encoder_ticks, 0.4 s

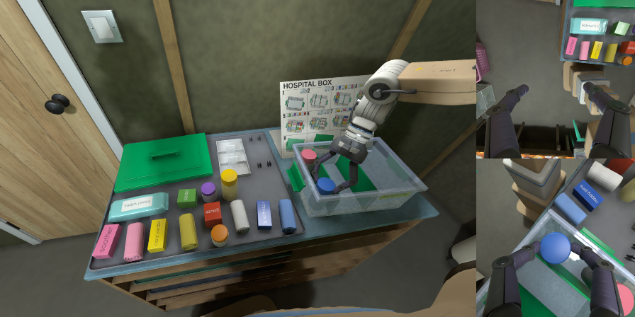R joints 107 55 -129 81 -67 41 90, 349 -385 126, -22 42 -88, 90 44 -1, 45, tips 0 -31 146, 0 30 146. L joints 155 31 -139 95 -82 49 -137, 368 349 384, 0 0 -100, 0 -100 0, 91, tips 0 54 146, 0 -53 147. Torso joints 527. Base. Head -18 46. Camera 97 -26 598, 66 -21 -72, -31 -95 0
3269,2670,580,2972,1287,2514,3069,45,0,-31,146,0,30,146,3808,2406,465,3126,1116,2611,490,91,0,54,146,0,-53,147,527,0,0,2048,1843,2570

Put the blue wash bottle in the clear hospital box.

3225,2677,629,2957,1270,2491,3052,30,0,-20,143,0,13,142,3806,2408,466,3129,1118,2607,495,92,0,55,146,0,-54,147,529,0,0,2048,1844,2571
